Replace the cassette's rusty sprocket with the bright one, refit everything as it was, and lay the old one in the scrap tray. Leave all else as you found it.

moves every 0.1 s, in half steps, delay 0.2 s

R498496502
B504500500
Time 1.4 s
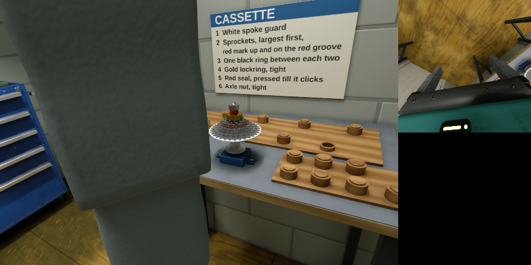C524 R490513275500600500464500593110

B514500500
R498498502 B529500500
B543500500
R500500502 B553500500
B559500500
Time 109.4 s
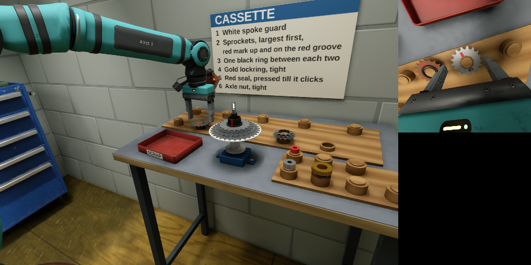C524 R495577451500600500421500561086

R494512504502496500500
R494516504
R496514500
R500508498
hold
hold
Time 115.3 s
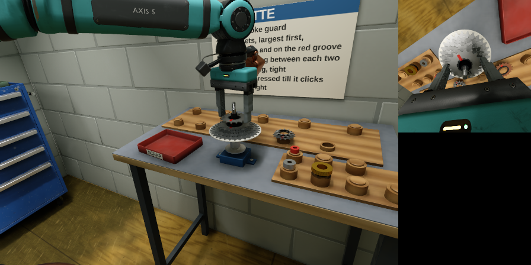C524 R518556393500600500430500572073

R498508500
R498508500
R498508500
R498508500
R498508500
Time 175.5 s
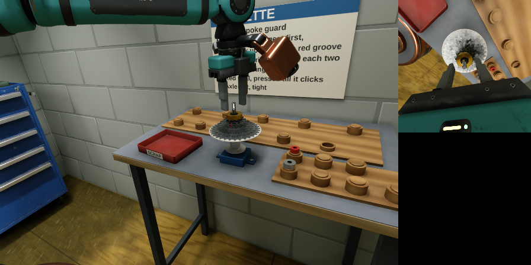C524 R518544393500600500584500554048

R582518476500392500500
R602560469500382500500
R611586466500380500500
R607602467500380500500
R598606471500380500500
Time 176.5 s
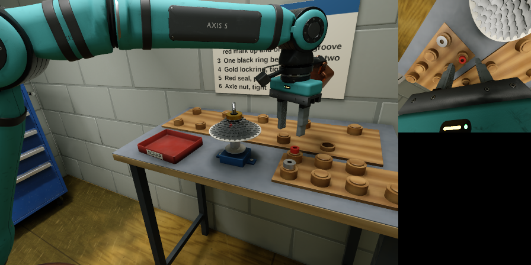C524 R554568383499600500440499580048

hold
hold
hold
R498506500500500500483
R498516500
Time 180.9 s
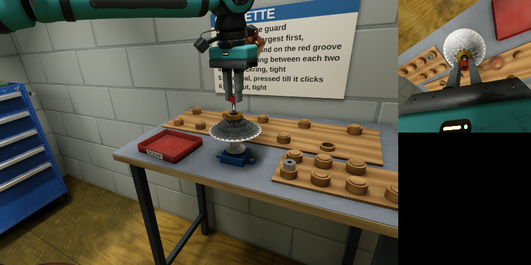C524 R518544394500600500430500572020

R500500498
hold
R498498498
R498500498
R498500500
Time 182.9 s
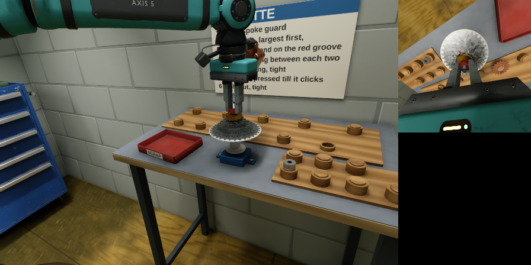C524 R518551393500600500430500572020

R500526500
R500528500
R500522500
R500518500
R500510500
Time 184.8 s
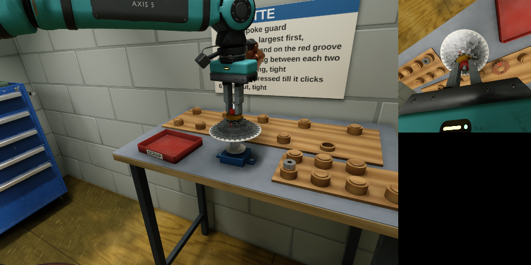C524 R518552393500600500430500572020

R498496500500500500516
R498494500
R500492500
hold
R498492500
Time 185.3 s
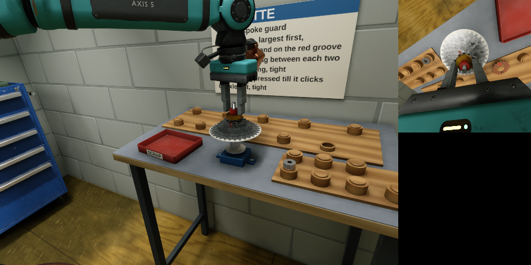C524 R518551394500600500430500572036

R498486500
R498470500
R498446498
R500434494
R511436485
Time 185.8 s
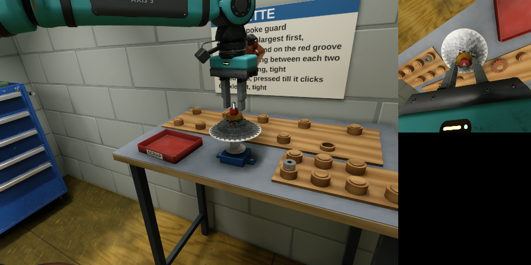C524 R518547394500600500430500572036

R528460470
R554498448
R573540427
R588582412
R588604410
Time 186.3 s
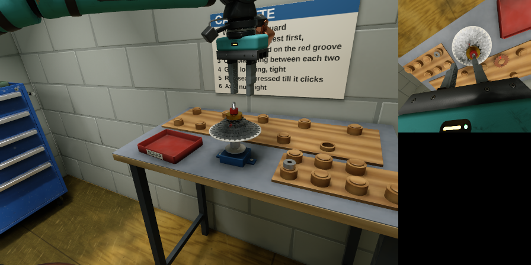C524 R526541385500600500430500572036

R582614415
R567610430
R548598451
R528578472
R511552487
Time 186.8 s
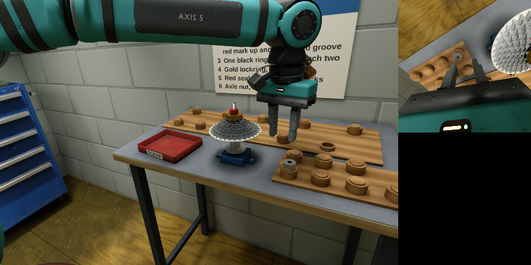C524 R544566368499600500430499572036

R502530496
hold
hold
hold
hold
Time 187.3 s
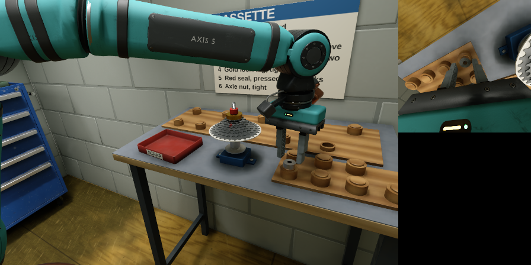C524 R546574366500600500430500572036

R498498500
R498502500
R498510500
R498518502
R498522502
R498520502
hold
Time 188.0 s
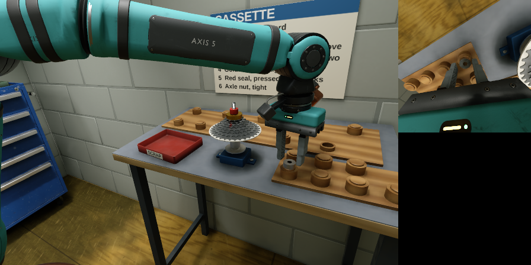C524 R546576366500600500430500572036

hold
R498498500
hold
hold
R498496500500500500479
hold
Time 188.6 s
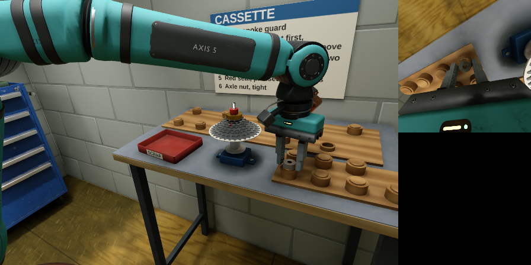C524 R546579366500600500430500572036

hold
hold
R498494502
R498482502
R494464504500490498500
R487436509500464498500
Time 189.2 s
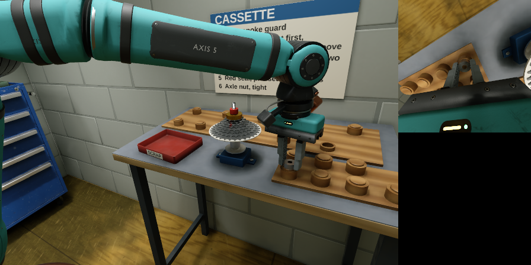C524 R546578366500600500430500572026

R472412522500432500500
R455392543500402500500
R438384560500384500500
R423380575500376500500
R418390579500374502500
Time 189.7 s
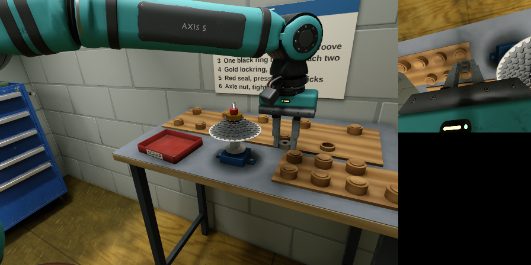C524 R540562371500600500406500533026

R418414579500374502500
R427442569500374502500
R440470558500374502500
R453488543500372500500
R468498530500372500500
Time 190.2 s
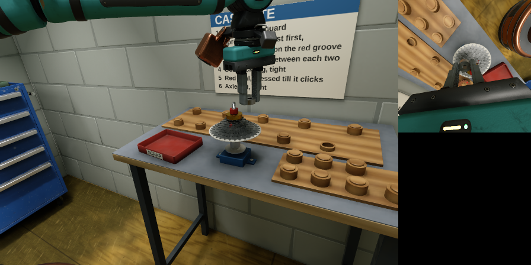C524 R523542388500600500421500439026

R479502517500378500500
R489508507500396500500
R496512502498422500500
R498508500498456500500
hold
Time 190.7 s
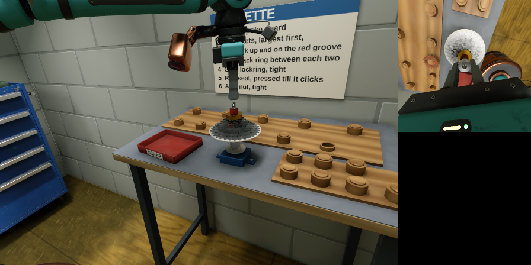C524 R518542393500600501502501400026

R498498500
hold
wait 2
R498500500
R498502498
R496504498
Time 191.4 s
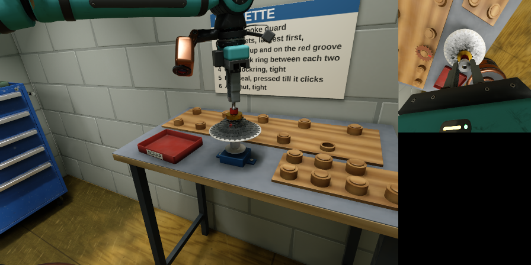C524 R518543394500600500515500401026

hold
R498500500
hold
hold
R498498500
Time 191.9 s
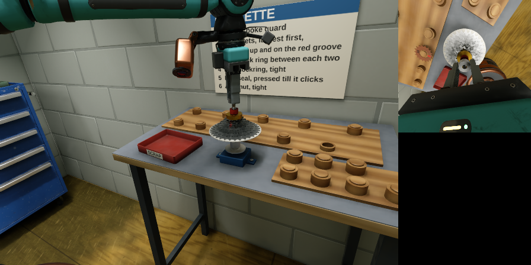C524 R518544393500600500515500401026

R498498500
R500500500
R498500500
R498502498
R496504498
R498506498
R498508500
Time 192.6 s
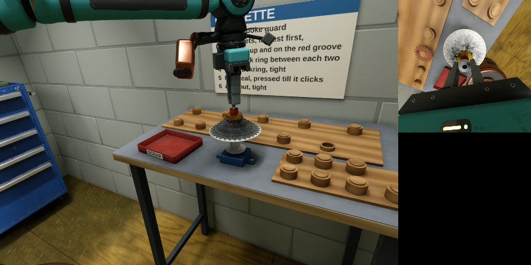C524 R518545393500600500515500401026

R498508500
R498508500
R498506500
hold
R498498500
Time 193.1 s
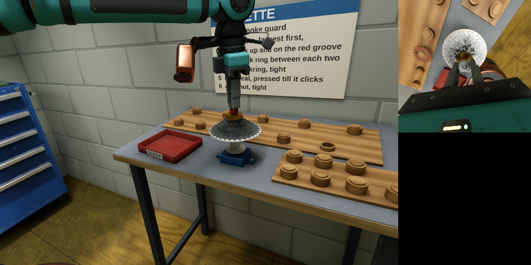C524 R518547393500600500515500401026

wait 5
R498498500502528500500
R498498500502558500500
R498498500500594500500
R498498500500614500500
R498498500502626500500
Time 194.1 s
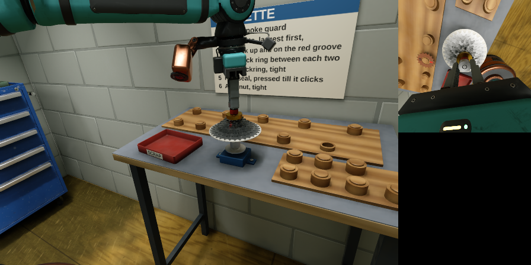C524 R518547393500600500484500401026

R498498500502628500500
R498498500502628500500
R498498500500630500500
R498498500500630498500
R498498500500630498500
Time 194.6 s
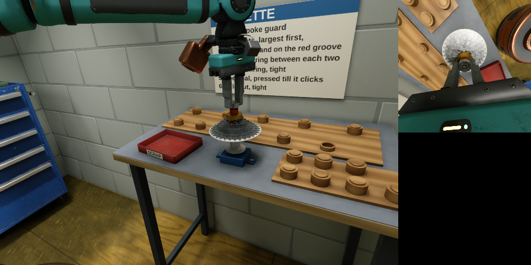C524 R518547393500600500408500461026

R498498500500630498500
R498498500500630500500
R498498500500630500500
R498498500500628498500
R498498500500628498500
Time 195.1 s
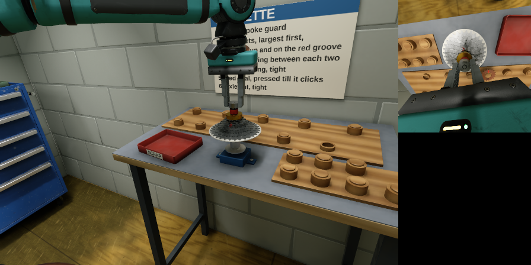C524 R518547393499600500419500559025

R498498500500630498500
R498498500500630498500
R498498500500630500500
R498498500500630500500
R498498500500630500500
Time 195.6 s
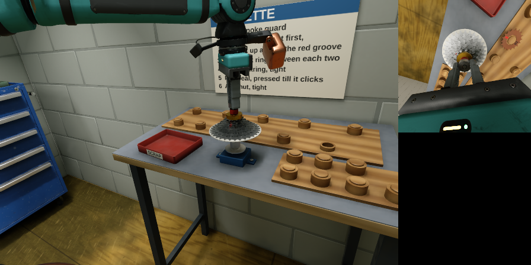C524 R518547393500600500508500600025

R498498500500630500500
R498498500500628500500
R498498500500630500500
R498498500500630500500
R498498500500630500500
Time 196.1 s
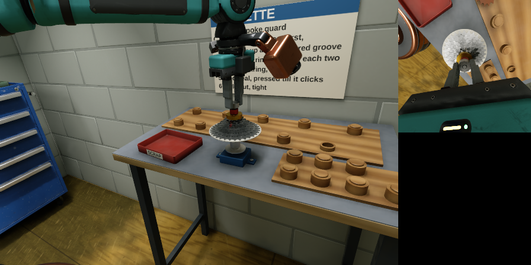C524 R518547393500600500590500544025

R498498500500628500500
R498498500500628500500
R498498500500626500500
R498498500500612500500
R498498500500592500500
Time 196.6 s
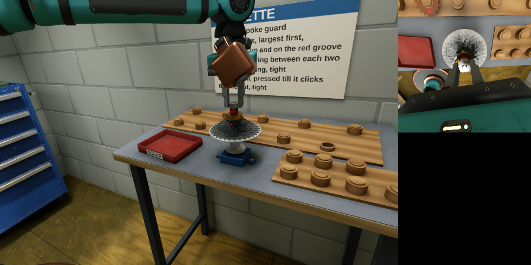C524 R518548393500600500585500447025

R498498500500556500500
R498498500500526500500
hold
hold
hold
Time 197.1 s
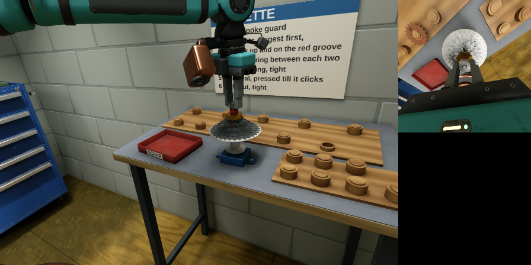C524 R518548393500600500554500416025

R498498500500472500510
R498498500500440500500
R498498500500404500500
R498496500500384500500
R498496500500372500500
R498498500500370500500
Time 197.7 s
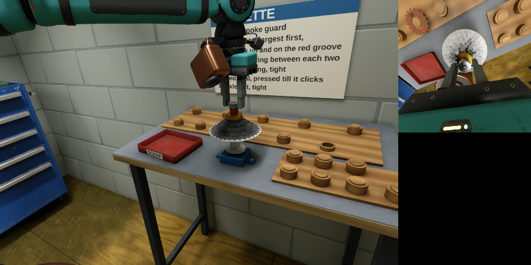C524 R518548394500600500583500445035

R498498498500370498500
R498498498500370498500
R498496498500370498500
R498498500500368500500
R500498500500368500500
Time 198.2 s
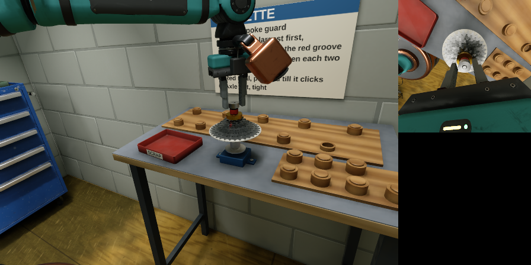C524 R518548393500600500590500543035

R498498500500370498500
R498496500500370498500
R496496500500370498500
R498498498500370500500
R498498498500370500500
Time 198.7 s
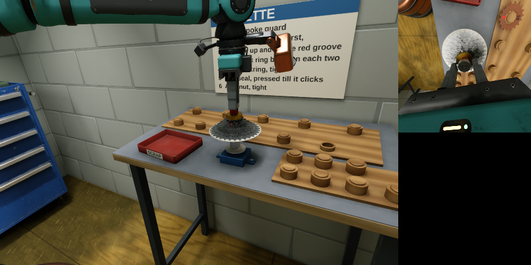C524 R518547394500600500509500600035

R498498498500370500500
R498498500500368500500
R498498500500368502500
R500498500500370502500
R500498498500370502500
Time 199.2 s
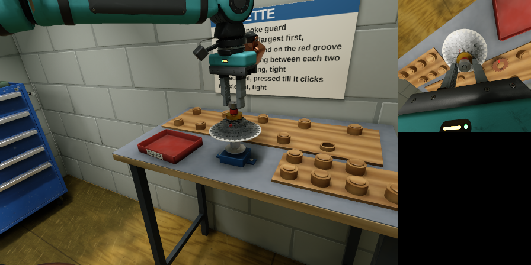C524 R518548393501600500419501558035

R498496498500370500500
R498496500500368500500
R498496500500370500500
R498498500500370502500
R498498500500372502500
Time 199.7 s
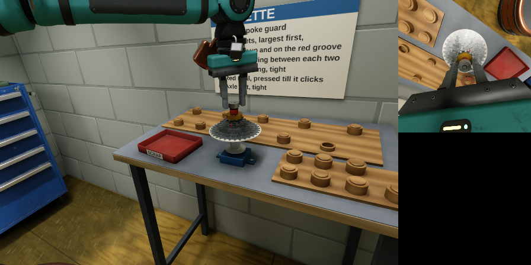C524 R518547393501600500409501459035

R498498500500386500500
R498498500500408500500
R498498498500444500500
hold
hold
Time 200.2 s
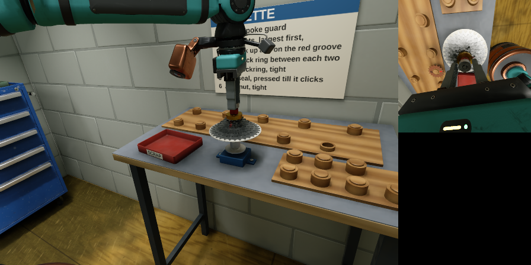C524 R518548393500600501474501403035

hold
R498496500500530500480
R498496500500560500500
R498498500500596500500
R498498500500616500500
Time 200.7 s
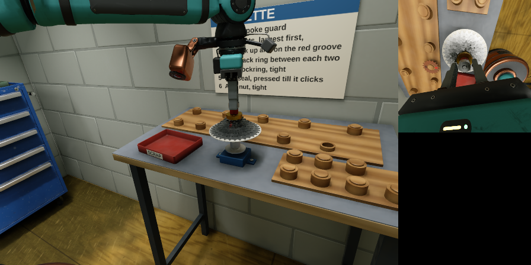C524 R518548393500600500470500405026

R498498500500628500500
R498498500500630500500
R498498500500630500500
R498498500500630500500
R498498500500630500500
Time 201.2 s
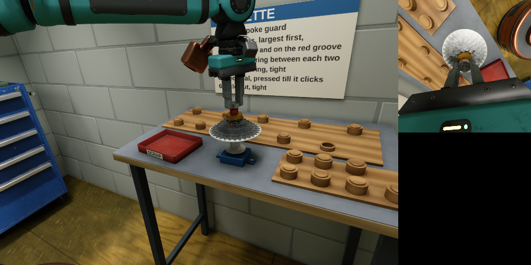C524 R518548393500600500406500467025

R498498500500630500500
R498498500500632500500
R498498500500632500500
R498498500500632500500
R498498500500630500500
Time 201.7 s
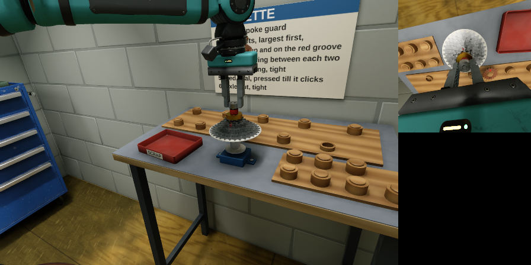C524 R518548393500600500424500564025

R498498500500630500500
R500498500500630500500
R500498500502630500500
R500498500502630500500
R500498500500632500500
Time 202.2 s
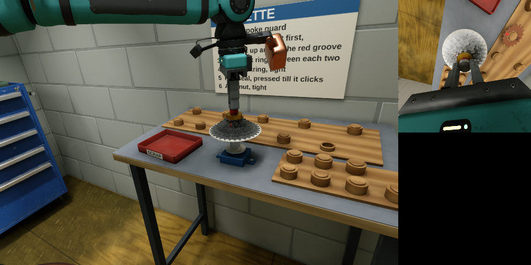C524 R518548393500600500516500599025

R498498500500632500500
R498498500500630498500
R498498500500630500500
R498498500500630500500
R498498498500632500500
